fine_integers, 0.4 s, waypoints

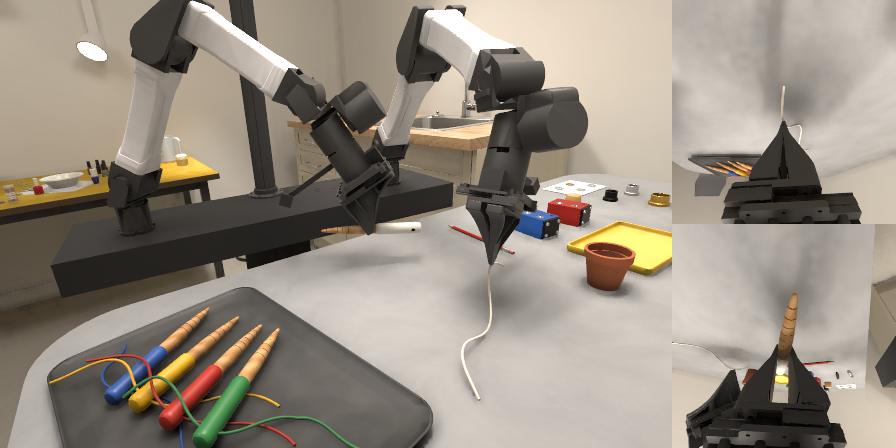R 335 82 67, 26 47 -84, -87 49 0, 15. L 529 183 58, 16 -39 -91, 91 42 -2, 0. Camera 899 -231 312, -86 38 -34, 43 90 -6
33517,8208,6708,-13222,22672,3869,1461,52940,18273,5802,14806,23394,-3497,0

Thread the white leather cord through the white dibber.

36457,9722,9315,-13770,22459,5096,1000,51594,17447,6697,13021,25155,-3968,0
